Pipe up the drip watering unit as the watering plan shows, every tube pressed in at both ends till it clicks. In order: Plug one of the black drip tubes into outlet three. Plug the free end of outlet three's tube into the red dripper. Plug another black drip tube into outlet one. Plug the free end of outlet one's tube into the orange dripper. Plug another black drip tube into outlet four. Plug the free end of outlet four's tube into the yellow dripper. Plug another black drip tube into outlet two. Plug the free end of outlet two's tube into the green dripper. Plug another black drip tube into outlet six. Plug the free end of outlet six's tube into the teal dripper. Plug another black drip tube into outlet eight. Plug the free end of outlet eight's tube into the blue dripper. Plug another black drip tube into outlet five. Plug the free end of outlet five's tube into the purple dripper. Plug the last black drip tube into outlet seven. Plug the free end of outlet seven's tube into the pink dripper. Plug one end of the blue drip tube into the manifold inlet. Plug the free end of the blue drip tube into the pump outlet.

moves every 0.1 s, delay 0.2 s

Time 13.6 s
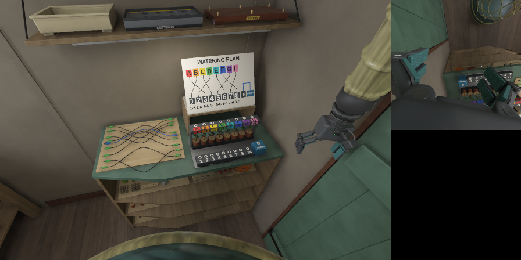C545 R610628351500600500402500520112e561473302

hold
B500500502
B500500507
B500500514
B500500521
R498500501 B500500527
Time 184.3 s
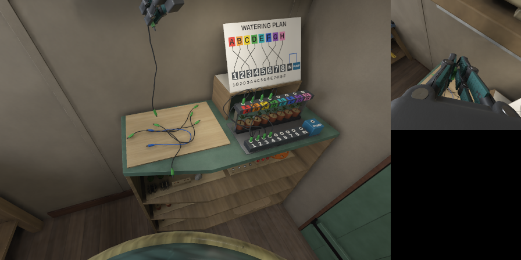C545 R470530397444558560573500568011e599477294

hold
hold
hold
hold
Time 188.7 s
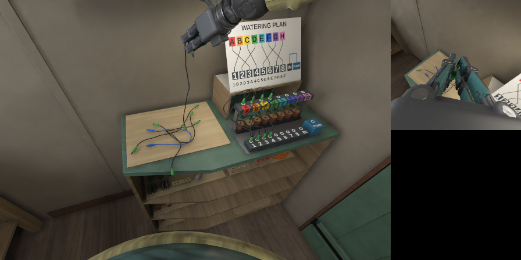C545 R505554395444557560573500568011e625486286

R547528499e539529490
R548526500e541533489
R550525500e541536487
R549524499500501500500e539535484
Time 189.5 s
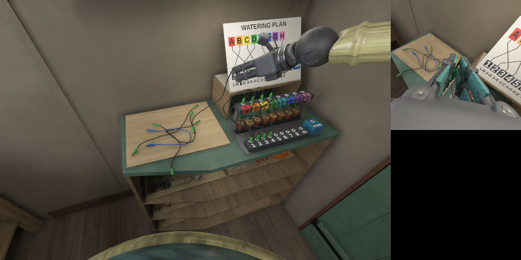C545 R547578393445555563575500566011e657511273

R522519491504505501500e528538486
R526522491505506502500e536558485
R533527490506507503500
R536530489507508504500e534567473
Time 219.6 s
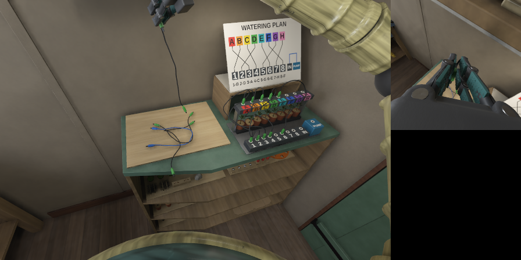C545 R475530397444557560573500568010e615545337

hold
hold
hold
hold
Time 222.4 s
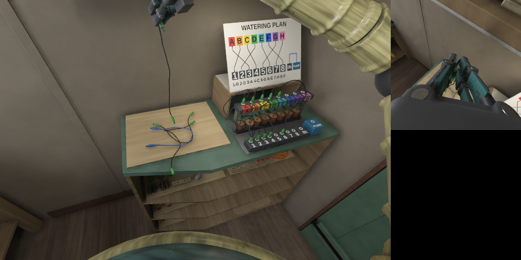C545 R475530397444557560573500568010e615545337

hold
hold
hold
hold
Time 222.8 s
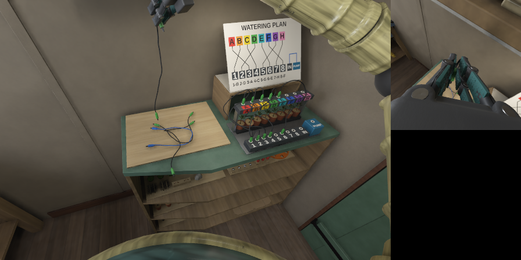C545 R475530397444557560573500568010e615545337

hold
hold
hold
hold
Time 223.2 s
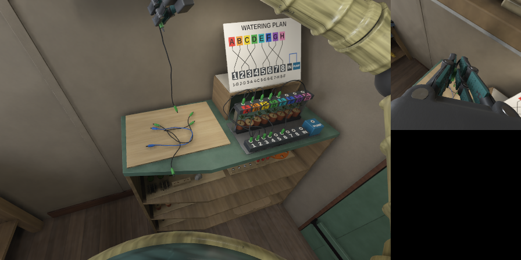C545 R475530397444557560573500568010e615545337

hold
hold
hold
hold
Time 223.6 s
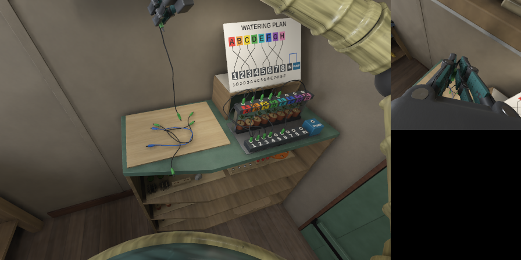C545 R475530397444557560573500568010e615545337

hold
hold
hold
hold
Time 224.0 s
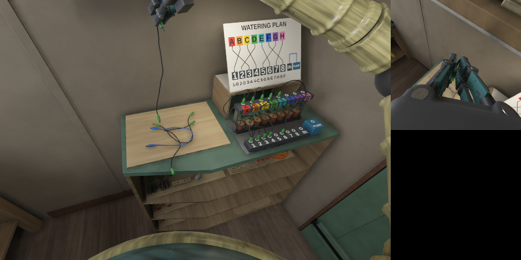C545 R475530397444557560573500568010e615545337

hold
hold
hold
hold
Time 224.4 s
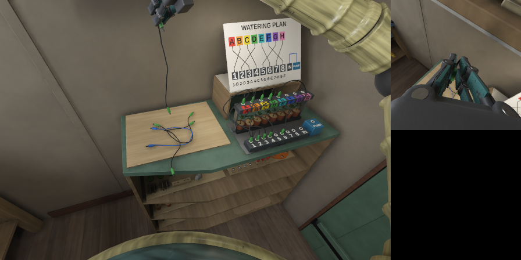C545 R475530397444557560573500568010e615545337

hold
hold
hold
hold
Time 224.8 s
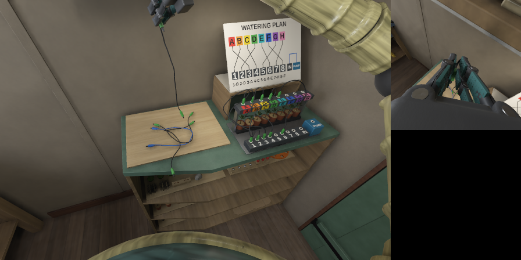C545 R475530397444557560573500568010e615545337

hold
hold
hold
hold
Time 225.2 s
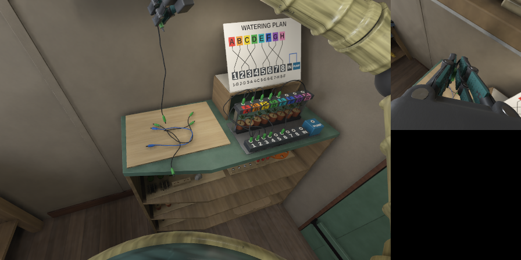C545 R475530397444557560573500568010e615545337

hold
hold
hold
hold
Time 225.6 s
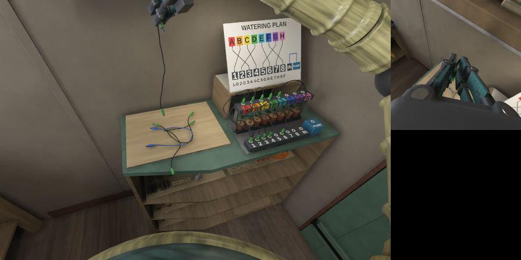C545 R475530397444557560573500568010e615545337

hold
hold
hold
hold
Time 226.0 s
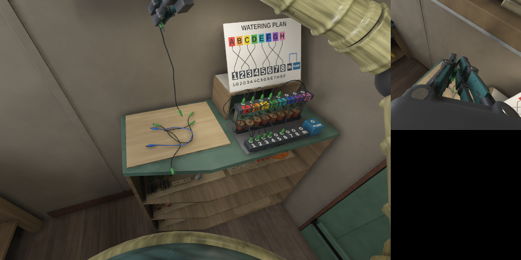C545 R475530397444557560573500568010e615545337

hold
hold
hold
hold
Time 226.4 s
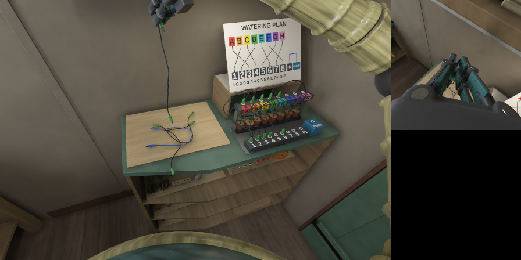C545 R475530397444557560573500568010e615545337

hold
hold
hold
hold
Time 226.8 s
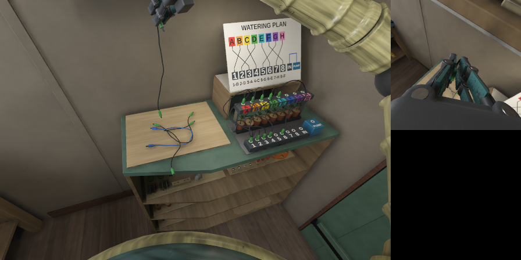C545 R475530397444557560573500568010e615545337

hold
hold
hold
hold
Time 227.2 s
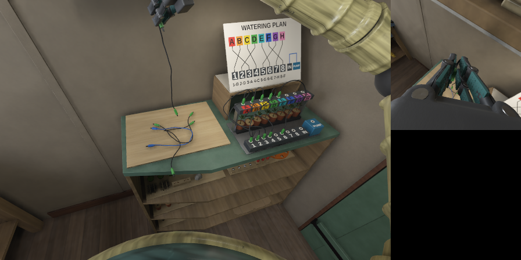C545 R475530397444557560573500568010e615545337

hold
hold
hold
hold
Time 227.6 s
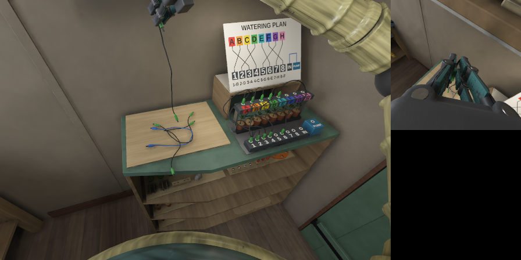C545 R475530397444557560573500568010e615545337

hold
hold
hold
hold
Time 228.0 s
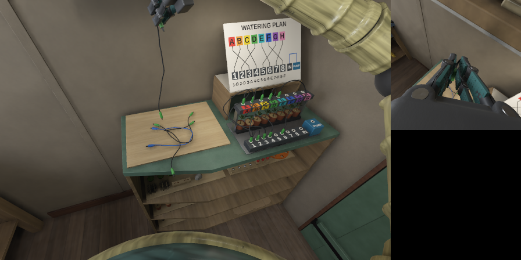C545 R475530397444557560573500568010e615545337

hold
hold
hold
hold
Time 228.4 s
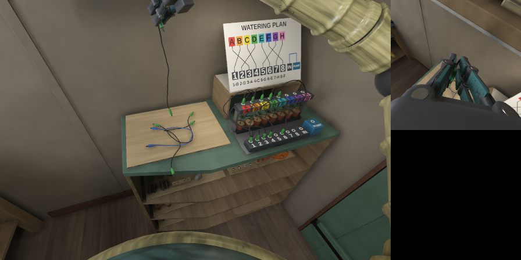C545 R475530397444557560573500568010e615545337

hold
hold
hold
hold
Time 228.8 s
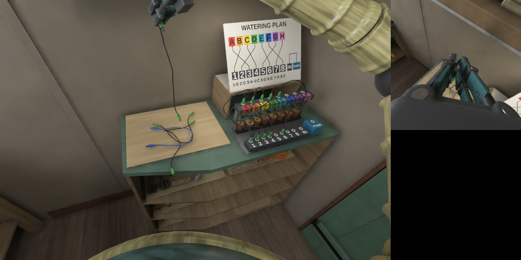C545 R475530397444557560573500568010e615545337

hold
hold
hold
hold
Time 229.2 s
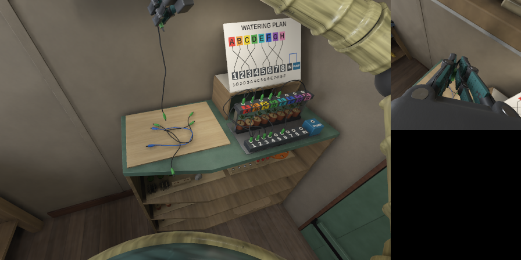C545 R475530397444557560573500568010e615545337

hold
hold
hold
hold
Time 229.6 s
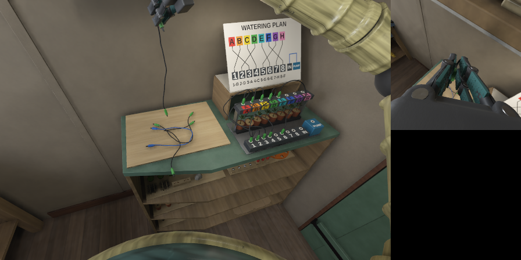C545 R475530397444557560573500568010e615545337

hold
hold
hold
hold
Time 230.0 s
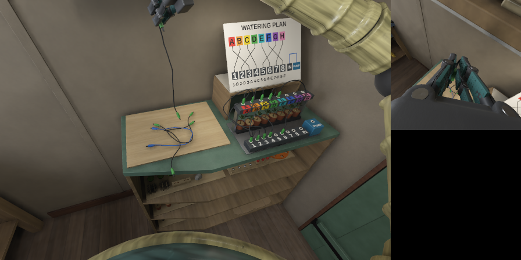C545 R475530397444557560573500568010e615545337

hold
hold
hold
hold
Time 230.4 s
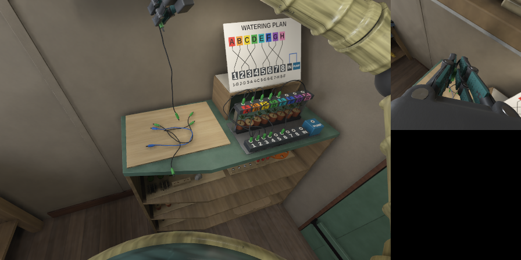C545 R475530397444557560573500568010e615545337

hold
hold
hold
hold
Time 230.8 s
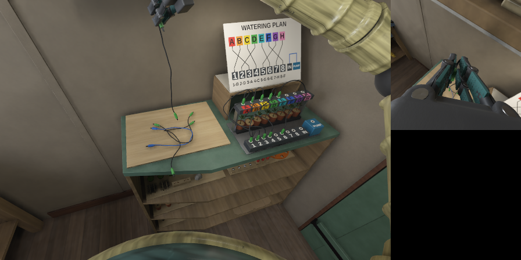C545 R475530397444557560573500568010e615545337

hold
hold
hold
hold
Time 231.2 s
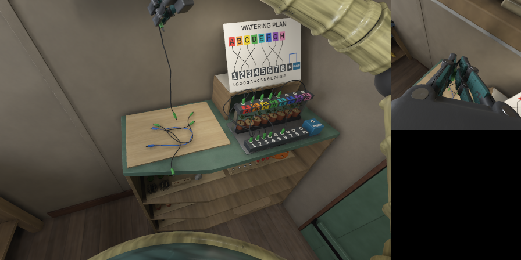C545 R475530397444557560573500568010e615545337

hold
hold
hold
hold
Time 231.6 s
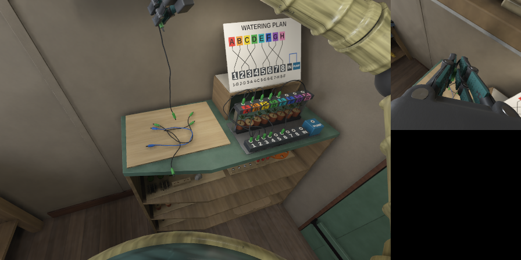C545 R475530397444557560573500568010e615545337

hold
hold
hold
hold
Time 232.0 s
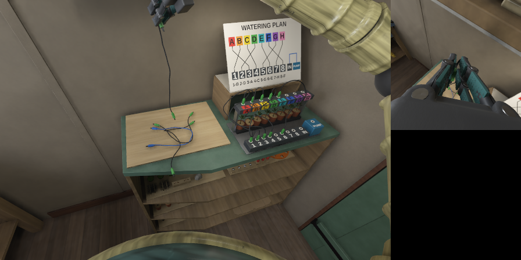C545 R475530397444557560573500568010e615545337

hold
hold
hold
hold
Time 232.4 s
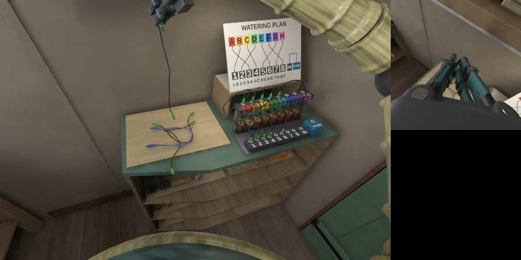C545 R475530397444557560573500568010e615545337

hold
hold
hold
hold
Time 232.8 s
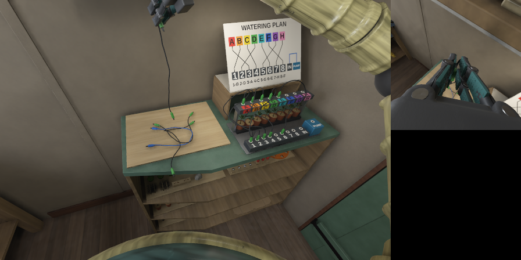C545 R475530397444557560573500568010e615545337

hold
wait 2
R510506490
R521513479
R530517471e533515485
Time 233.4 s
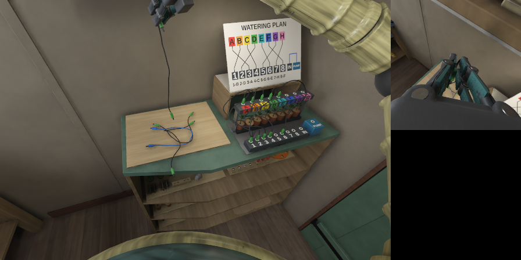C545 R477531395444558560573500568010e617546336

R534519467e536518482
R534521467
R534521466
R535521465
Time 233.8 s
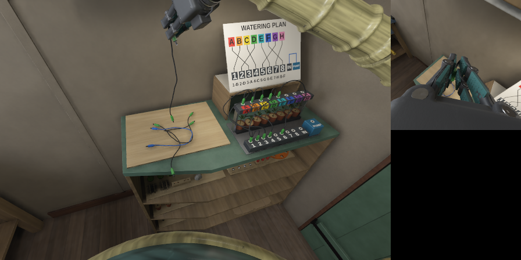C545 R489538383444557560573500568010e632553328

R535521466e537516471
R534521466e536519470
R535522467e535517466
R537522469e537518461
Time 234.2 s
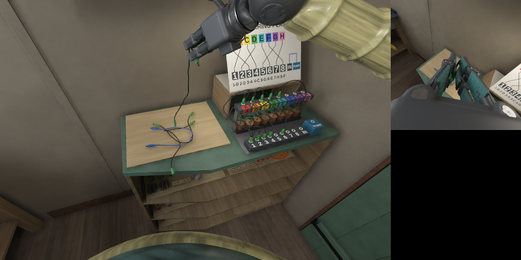C545 R506548366444557560573500568010e649560315

R539522473e537520457
R543522484500500500500e536521452
R547522495e535523448
R548521503e533523446
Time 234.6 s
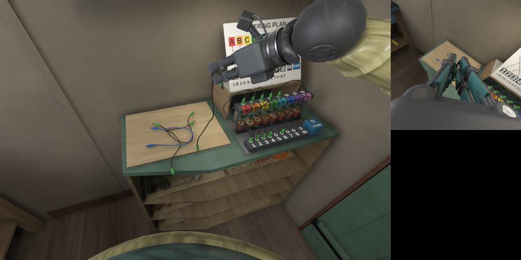C545 R523558355444557561573500568010e665568296

R548521506e527522448
R547523509501501500500
R545525510502503500500
R543529512503505501500
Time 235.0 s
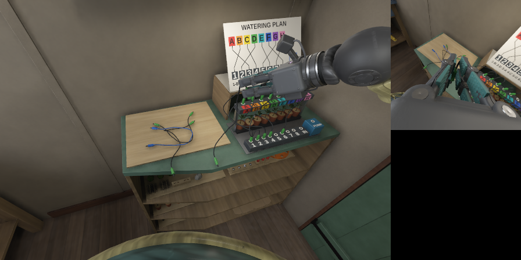C545 R542566357444556560573500568010e677578273

R540532513505507502500
R538534514506508502500
R538535514506508502500
R538535514507508502500
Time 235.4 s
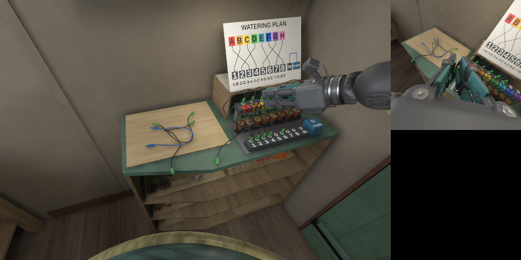C545 R560579362448551568578498562010e683583252

R537535515507508502500
R537534516507509502500e503510470
R537534517507510503500e502511474
R536534518508511503500e501511480
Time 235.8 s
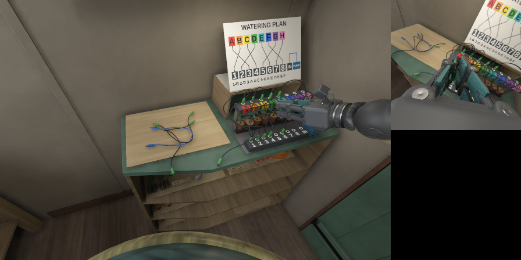C545 R579597370456541580586495551010e685588236

R535534519509511503500
R531531519509511503500
R528529519508510503500
R527527519508510503500
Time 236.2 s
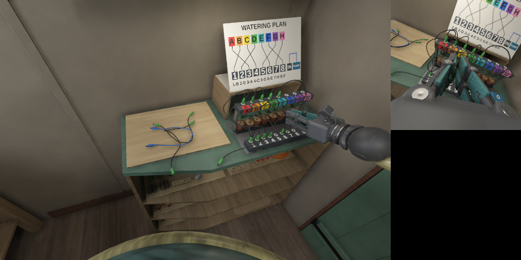C545 R593610377465530589592494538010e685593230

R527527518508510503500e497520502
R527526519508511503500e497519505
R526525520509511503500e495525508
R523525522509510504500e493533510
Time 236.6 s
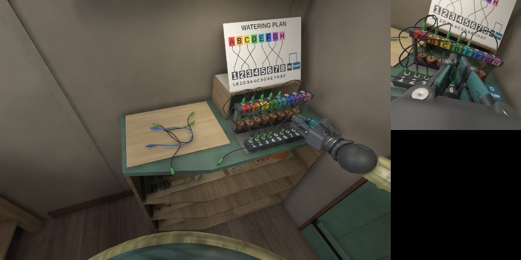C545 R607624386479517596597495522010e684601230

R521523523508509503500e491536512
R518520524506509503500e491531516
R513517524506508503500e492524519
R508513522505506502500e492522518
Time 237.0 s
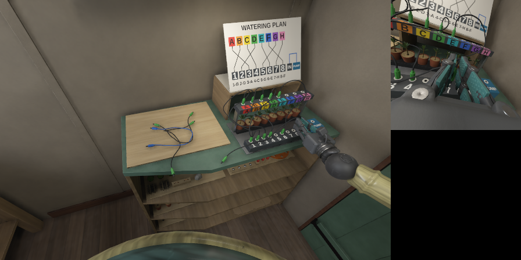C545 R617634396491506599600498509010e681614235

R505508516503504501500
R503505509502503501500
R502502504
hold
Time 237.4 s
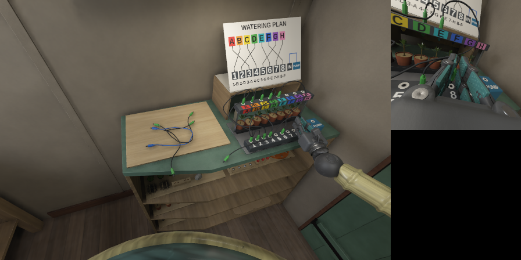C545 R619638402497500600600499503010e678621240

R499499501
hold
hold
hold
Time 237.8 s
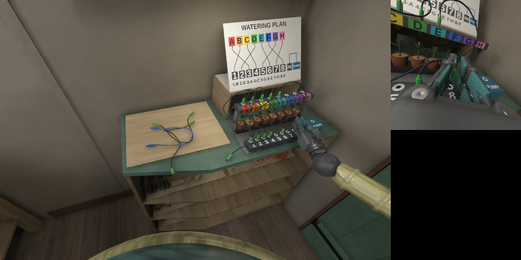C545 R620638403498500600600500502010e678622241

hold
hold
R499499500
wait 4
R500503500
R501506500
R501507500
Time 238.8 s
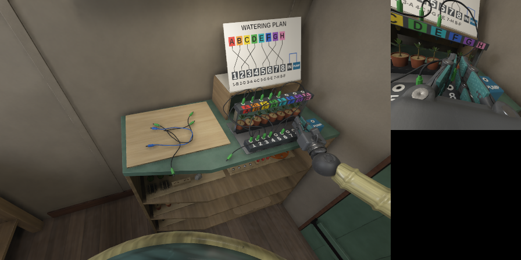C545 R620638403498500600600500502010e678622241

R500506500
R499505500
R499505500
R500504500
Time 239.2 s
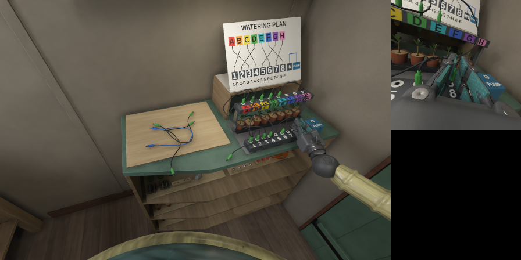C545 R620641403498500600600500502010e678623241

hold
hold
hold
R499502499
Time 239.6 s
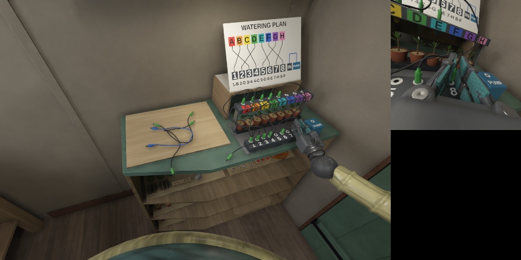C545 R621642403498499600600500502010e677624241

R499504499
hold
hold
R499502499
hold
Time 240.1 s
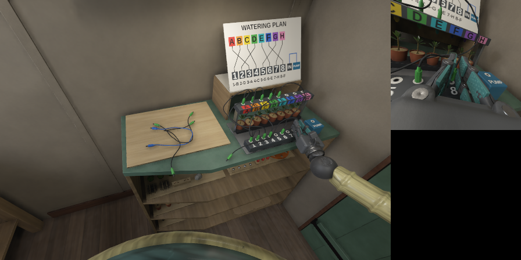C545 R620643403498499600600500502010e677624241

R499503499
R499505499
R499507498
R499509498
R499510498
hold
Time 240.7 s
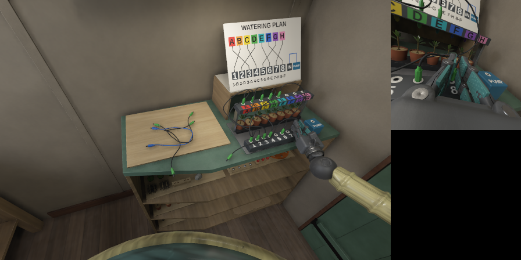C545 R621643404498498600600499502010e677625241

hold
R499505499
R498502499
R498499499
